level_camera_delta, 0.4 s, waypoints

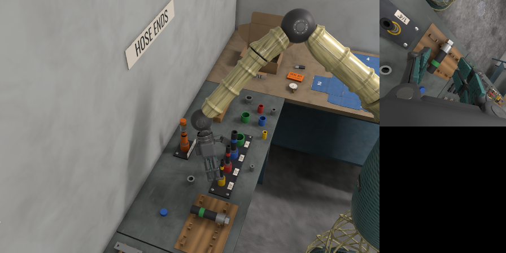R 48 1177 868, 18 87 -45, 0 -46 -89, 59. Base. Camera 1388, -3 72 69, 100 4 0

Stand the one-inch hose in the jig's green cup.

R470562439537530483500 B500500500
